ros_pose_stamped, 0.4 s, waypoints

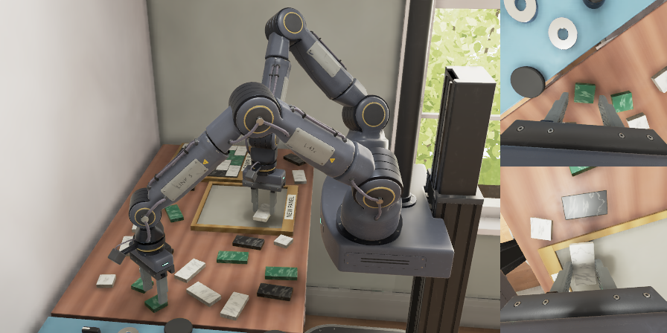R 338 -7 60, 1 0 -100, 98 -21 1, 39. L 551 360 42, 0 0 -100, 76 -65 0, 52. Base. Camera 189 1340 864, 12 -89 -44, -99 -13 -2
right_pose: {position: {x: 0.3381, y: -0.0070, z: 0.0601}, orientation: {x: 0.777, y: 0.629, z: 0.002, w: 0.002}}
right_gripper: {position: 0.0387}
left_pose: {position: {x: 0.5507, y: 0.3602, z: 0.0424}, orientation: {x: 0.908, y: 0.419, z: 0.002, w: 0.000}}
left_gripper: {position: 0.0521}
base: {forward: 0.0000, left: 0.0000, turn_left: 0.000}

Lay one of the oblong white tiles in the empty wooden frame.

right_pose: {position: {x: 0.3076, y: -0.0186, z: 0.0502}, orientation: {x: 0.709, y: 0.705, z: 0.000, w: -0.003}}
right_gripper: {position: 0.0306}
left_pose: {position: {x: 0.5508, y: 0.3603, z: 0.0422}, orientation: {x: 0.908, y: 0.419, z: 0.002, w: 0.001}}
base: {forward: 0.0000, left: -0.0001, turn_left: 0.000}
